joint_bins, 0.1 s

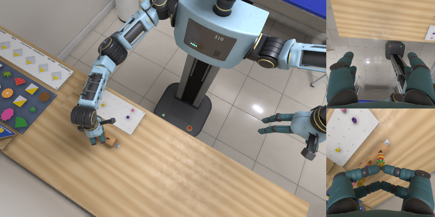R joints 66 24 -50 54 55 -99 -24, 610 -247 171, 0 0 -100, 73 69 0, 4, tips 19 -9 109, 19 11 109, -19 6 107, -19 -6 107. L joints 164 53 -137 89 128 -110 116, 404 342 518, 0 0 -100, 0 -100 0, 112, tips 19 66 131, 19 -66 131, -19 -66 131, -19 66 131. Torso joints 770. Base. Camera 716 68 1078, -36 -12 -93, -47 88 6

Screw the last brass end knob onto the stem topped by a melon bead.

123 129 134 135 124 125 172 0 128 129 127 128 127 128 128 128 128 128 128 128 128 128 128 128 128 128 128 255 128 128 128 128 128 128 128 128 128 128 128 128 128 128 128 128
